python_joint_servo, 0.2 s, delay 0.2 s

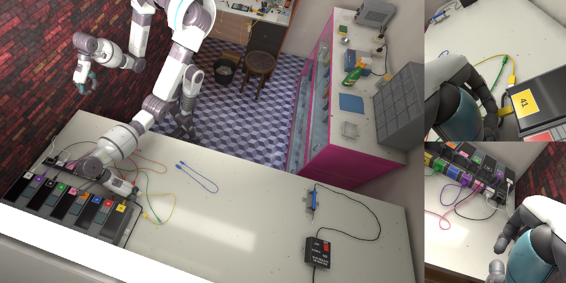R joints 25 5 -17 128 11 -107 5, 547 -54 200, 0 0 -100, 94 34 0, 2, tips 24 42 133, 27 75 135, 9 54 93. L joints 49 6 18 61 -46 -106 99, 730 534 54, 9 6 -99, 59 -81 0, 0, tips 23 -51 133, 29 -65 135, 9 -54 86. Torso joints 568. Base. Camera 647 985 1102, -37 -34 -86, -73 68 5
right.servo_j([0.440, 0.085, -0.301, 2.240, 0.192, -1.867, 0.091])
right.gripper.move(0.002)
right.move_thumb(0.024, 0.042, 0.133)
right.move_index(0.027, 0.075, 0.135)
right.move_middle(0.009, 0.054, 0.093)
left.servo_j([0.860, 0.112, 0.309, 1.072, -0.807, -1.855, 1.725])
left.gripper.move(0.000)
left.move_thumb(0.023, -0.051, 0.133)
left.move_index(0.029, -0.065, 0.135)
left.move_middle(0.009, -0.054, 0.086)
torso.move(0.568)
base.move(0.000, 0.000, 0.000)

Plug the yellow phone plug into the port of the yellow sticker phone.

right.servo_j([0.442, 0.084, -0.303, 2.233, 0.191, -1.865, 0.090])
right.move_thumb(0.024, 0.041, 0.133)
right.move_index(0.027, 0.074, 0.135)
right.move_middle(0.008, 0.054, 0.093)
left.servo_j([0.880, 0.119, 0.311, 1.027, -0.804, -1.838, 1.737])
left.move_thumb(0.026, -0.064, 0.125)
left.move_index(0.030, -0.052, 0.127)
left.move_middle(0.009, -0.054, 0.081)
